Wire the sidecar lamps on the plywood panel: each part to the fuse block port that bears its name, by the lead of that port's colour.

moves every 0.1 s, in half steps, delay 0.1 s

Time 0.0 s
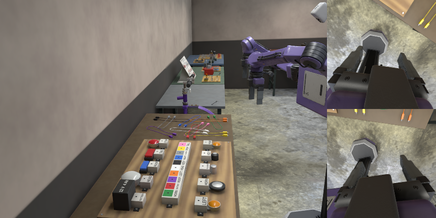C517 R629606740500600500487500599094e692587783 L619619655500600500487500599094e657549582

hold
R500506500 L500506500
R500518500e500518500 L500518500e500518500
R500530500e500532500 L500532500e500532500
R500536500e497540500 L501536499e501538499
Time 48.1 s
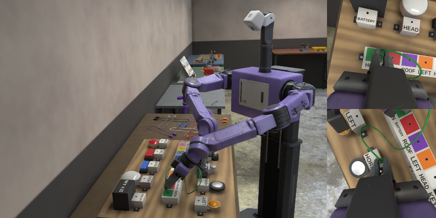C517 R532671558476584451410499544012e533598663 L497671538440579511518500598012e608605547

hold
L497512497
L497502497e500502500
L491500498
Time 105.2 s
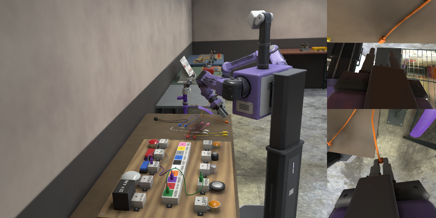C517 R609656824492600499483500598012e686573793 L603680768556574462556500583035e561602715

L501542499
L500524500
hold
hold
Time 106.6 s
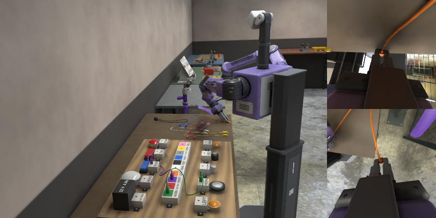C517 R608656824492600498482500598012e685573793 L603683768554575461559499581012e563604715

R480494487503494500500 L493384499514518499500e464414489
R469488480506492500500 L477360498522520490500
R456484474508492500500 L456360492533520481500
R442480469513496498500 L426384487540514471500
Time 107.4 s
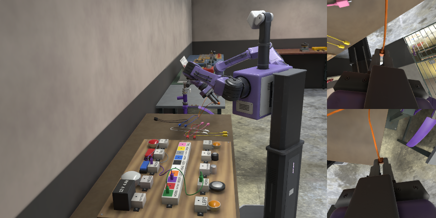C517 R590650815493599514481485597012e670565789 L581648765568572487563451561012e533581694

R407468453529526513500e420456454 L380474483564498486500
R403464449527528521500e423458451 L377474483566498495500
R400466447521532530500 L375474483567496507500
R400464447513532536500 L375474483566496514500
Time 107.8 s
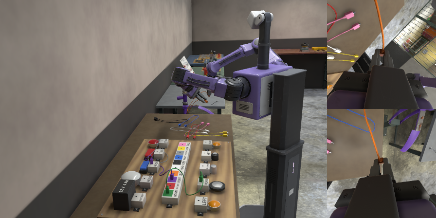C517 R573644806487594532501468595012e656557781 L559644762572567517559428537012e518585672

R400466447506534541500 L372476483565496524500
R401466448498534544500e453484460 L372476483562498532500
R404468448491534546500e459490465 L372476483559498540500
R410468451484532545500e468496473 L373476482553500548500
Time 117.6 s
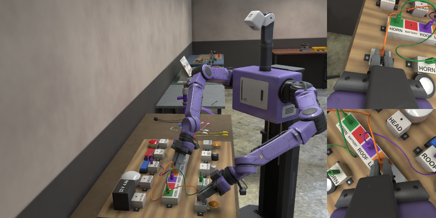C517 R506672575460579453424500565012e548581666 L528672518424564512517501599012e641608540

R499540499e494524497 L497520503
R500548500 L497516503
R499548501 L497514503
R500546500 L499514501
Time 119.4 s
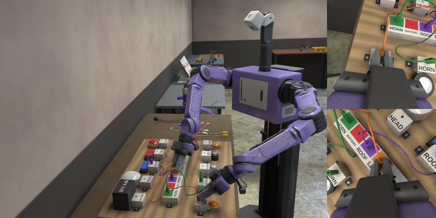C517 R506674575461580454424501565012e547581666 L528672518426567513517500598017e641606540

hold
hold
R500498500 L501496501
R500486503 L503484500500500503500e513500498
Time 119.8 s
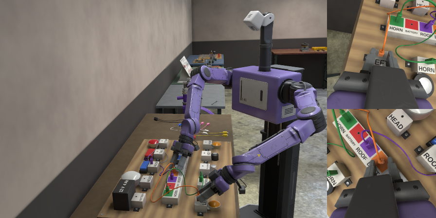C517 R505674575461580454424500565032e547582666 L528673518427567513518500598032e641606540

R502468504499498501500 L506466500500500506500e520496493
R506430508497496503500 L513430498502502513500e542486489
R512396514497492506500 L520394496502504518500e559472489
R513372525500488506500e492414560 L528368501504504520500e570466488
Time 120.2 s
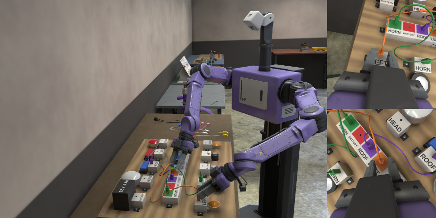C517 R506667576461579453423500564032e548573669 L529665517424563514518500598032e647604538

R509374538506486503500 L537366510505506515500
R501406550514480496500 L548386530510508501500
R493442556522474490500 L558408550516512485500
R487476561529466489500 L564436563518514468500
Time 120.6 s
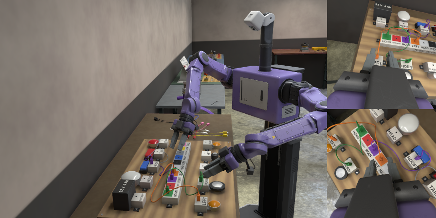C517 R507646583464581453417496556032e543564683 L536642520420557519522497598032e659596537

R486494566533460487500 L569454570518514459500
R485502567535452488500 L571464570510512453500
R485506567535448491500 L573468569505510450500
R485506567536442493500 L573470566496508448500e504468504
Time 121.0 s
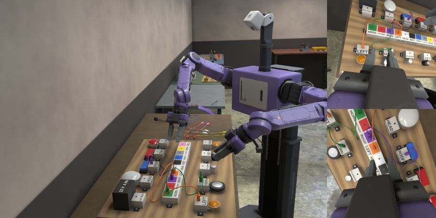C517 R505645594481591463405493532032e535569693 L549633532438572530526483595032e664590538

R485506564537440495540e478536515 L572470563489508447540e499468507
R483506563538436497540 L572470560479506449540e495464506
R483506563537436498540 L571468559472506450540e495456509
R482504567537438498522 L575464563467508459522e506464508
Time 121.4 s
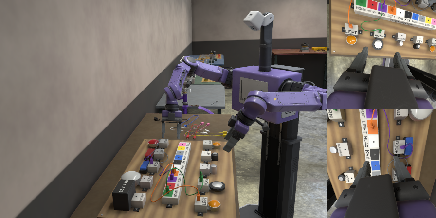C517 R502646606495598480400493493086e532575694 L562628543464590525525483595072e664584539

R481504572534444498500 L577460564466510469500
R481504566527460497500 L565464556472512483500
R483502555518478498500 L547474543483512492500
R489500533 L524488524
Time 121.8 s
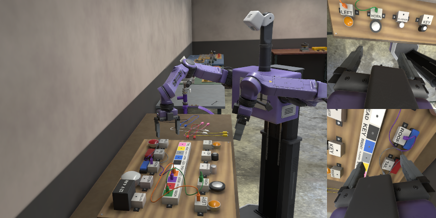C517 R499646618500600498408499461094e531577695 L574621554480598509528497596094e668580540

L510496509499504499500
hold
R499502499500500500500
R500500500
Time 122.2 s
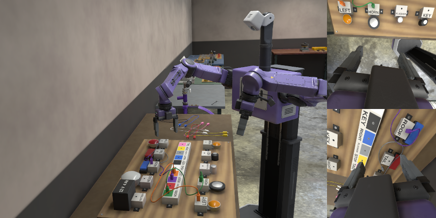C517 R498646621500600501409500460094e531576696 L576620556481598507531499595094e669580540

hold
hold
B500500493
B500500480
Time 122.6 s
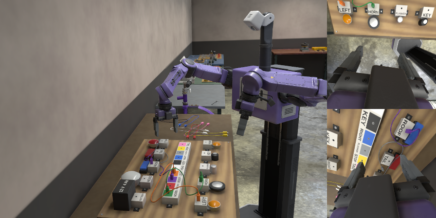C517 R498646621500600501408500460094e531576697 L576620556481598508531499595094e668579540

R499500501 L499500501 B500500462
L496500504 B500500448
R496502507 B500500436
L496500504 B500500428
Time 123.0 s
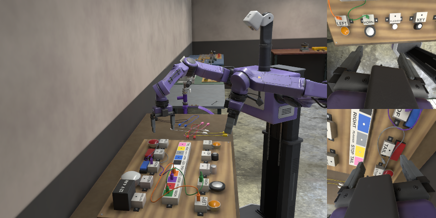C517 R492646641500600501404500472094e535576711 L561620566482598510543499590094e651579538

B500500423
R501498501 B500500421
B500500423
B500500428
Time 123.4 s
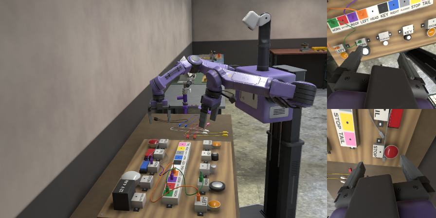C517 R489646675500600500400500494094e546576734 L540620587485598514562499579094e621579540

B500500436
B500500447
R500500497 B500500460
R501500496 L503498497 B500500476
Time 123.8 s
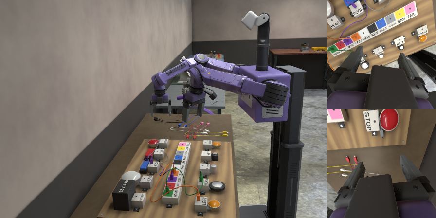C517 R491646699500600500400500509094e557576749 L528620604487598516573499568094e601579545

hold
R500498494 L503500494
hold
R500500497
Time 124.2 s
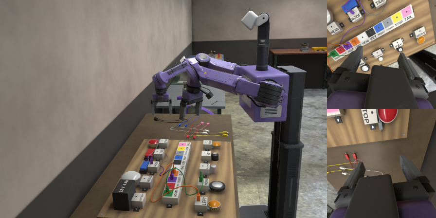C517 R492646701500600500401500511094e558576749 L527620605487598516574499567094e599579545

hold
hold
hold
hold
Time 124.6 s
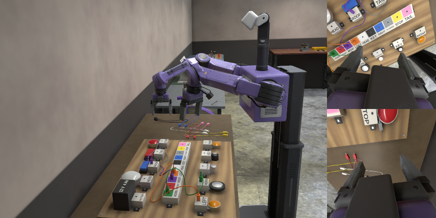C517 R492647701500600500401500511094e558576749 L527620605487598516574499567094e599579545

R498514490500500500460
R495532479500500500460
R488572457500500500460
R481604437499500501478
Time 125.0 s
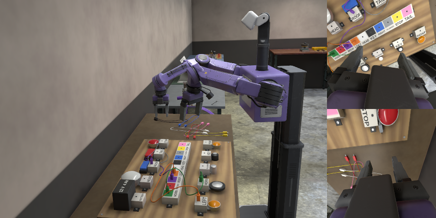C517 R491652698501600500401501511049e556579746 L527620605487598516574499567094e599579545

R480630427
R481634432e481596420
R489620455
R495598479
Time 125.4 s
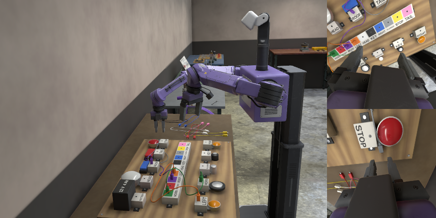C517 R487675686501600500401501511032e553595732 L527620605487598516574499567094e599579545

R498562496
R500536500
R499514501
R500506500
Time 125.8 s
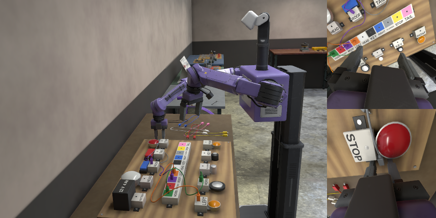C517 R487683685500600500401500511032e553600730 L527620605487598516574499567094e599579545

hold
R500500500500498500500
hold
hold
R500498500500500500497
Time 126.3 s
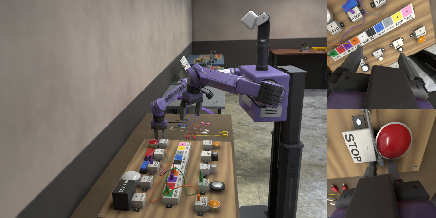C517 R487684685500600500400500510032e553600730 L527620605487598516574499567094e599579545

hold
R500498500500500500497
R501500501
R501500501500500500497
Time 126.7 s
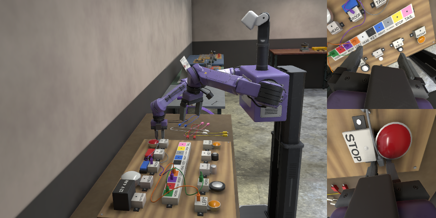C517 R487683685500600500400500510026e553600730 L527620605487598516574499567094e599579545

hold
R500500500500500500497
hold
R500500500500500500497
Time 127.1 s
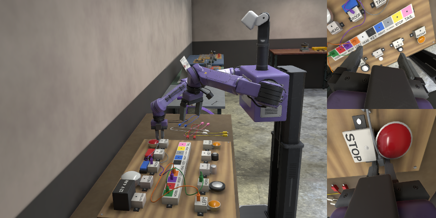C517 R487683685500600500400500510020e553600730 L527620605487598516574499567094e599579545

hold
R500500500500500500497
hold
R501500499500500500497
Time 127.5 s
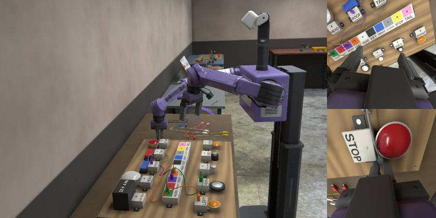C517 R487683685500600500400500510014e553600730 L527620605487598516574499567094e599579545

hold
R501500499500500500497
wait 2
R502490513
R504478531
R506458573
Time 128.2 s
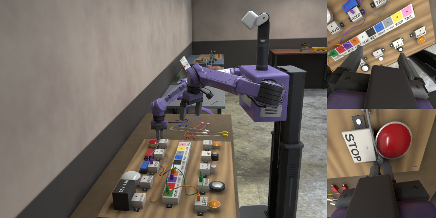C517 R487683686500600500400500510013e553598732 L527620605487598516574499567094e599579545

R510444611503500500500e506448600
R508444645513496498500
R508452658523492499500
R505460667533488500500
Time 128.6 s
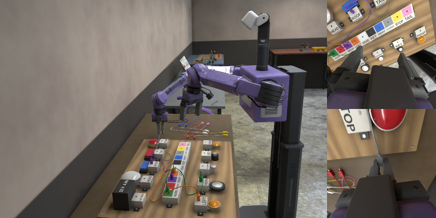C517 R489674706500600504400500509014e555589749 L527620605487598516574499567094e599580545

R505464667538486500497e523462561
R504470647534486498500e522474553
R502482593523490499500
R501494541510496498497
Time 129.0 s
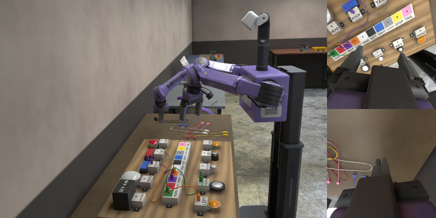C517 R490668733499597523400499500003e559583759 L527620605487598516574499567094e599579545

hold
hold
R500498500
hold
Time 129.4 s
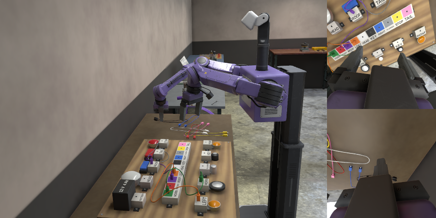C517 R490668736499597526400499499000e559583759 L527620605487598516574499567094e599579545

R501500501500500500540
R501502490500500500540
R500500473497500500540
R503500435490504499526
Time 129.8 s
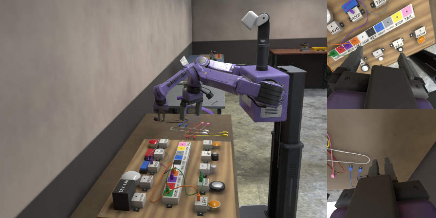C517 R490668735499597526400499499043e559583758 L527620605487598516574499567094e599579545

R505500388479510500500
R506502351469514501500e484514455
R506502335463516502500e484518453
R506502354469514501500e487518455
